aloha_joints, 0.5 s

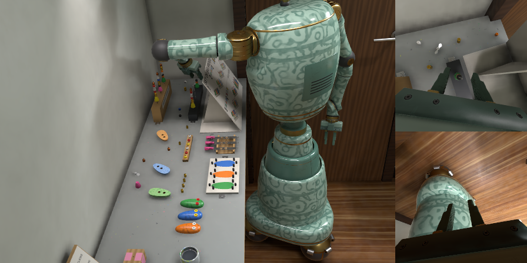R joints 6 36 -79 44 -81 27 -156, 53 -325 470, -23 30 -93, -80 -60 1, 30. L joints 100 55 -118 103 114 -45 -19, 495 214 913, 18 -46 -87, -93 -37 1, 48. Torso joints 341. Base. Camera -1175 1123 1866, 73 -38 -56, -53 -84 -11
[1.742, 0.965, -2.053, 1.794, 1.984, -0.778, -0.326, 0.43, 0.112, 0.620, -1.371, 0.776, -1.415, 0.465, -2.725, 0.27, 0.341, 0.000, 0.000, 0.000]

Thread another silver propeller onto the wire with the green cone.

[1.848, 0.823, -2.023, 1.666, 2.149, -1.051, -0.279, 0.35, 0.112, 0.620, -1.371, 0.776, -1.414, 0.466, -2.727, 0.27, 0.341, 0.000, 0.000, 0.000]
